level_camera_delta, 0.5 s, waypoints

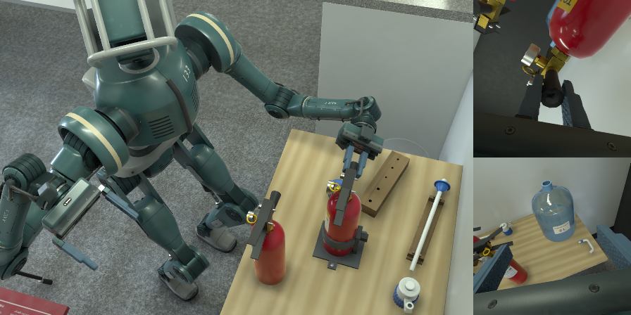R -312 834 451, 76 44 -47, -54 2 -84, 110. L 198 1043 728, -32 0 -95, 88 36 -30, 24. Base. Camera 1321, -7 80 60, 100 9 0

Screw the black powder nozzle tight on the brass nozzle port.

R500500500 L500500500460499380476 B500500500
